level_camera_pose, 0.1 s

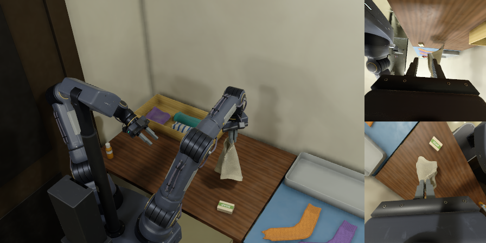R 160 1069 1199, 0 100 0, -95 0 -32, 4. L -202 1185 1345, 71 51 -49, 57 0 82, 35. Base. Camera 1376, -3 63 78, 100 5 0
R540767550500600500405500468004 L450796586571551451557500582035 B500500500

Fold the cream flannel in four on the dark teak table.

R533762553500600499403500477004
